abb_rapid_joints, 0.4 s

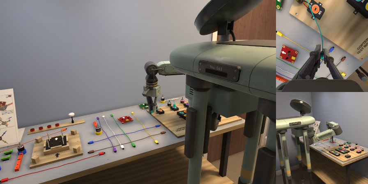R joints 57 109 -73 128 -69 92 -49, 585 60 94, 7 -5 -100, -84 -54 -3, 8. Torso joints 593. Base. Camera -332 513 539, 88 -35 -31, -38 -92 -5
MoveAbsJ [57.3,109.0,-73.2,127.8,-69.2,92.4,-48.9], vmax, fine, tool0;
g_MoveTo 7.7;
Set_torso [592.9];
Set_base [0.0,0.0,0.0];

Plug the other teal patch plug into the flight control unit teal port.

MoveAbsJ [76.3,102.9,-62.3,132.7,-80.7,98.5,-89.8], vmax, fine, tool0;
g_MoveTo 8.2;
Set_base [-0.1,-0.1,0.0];
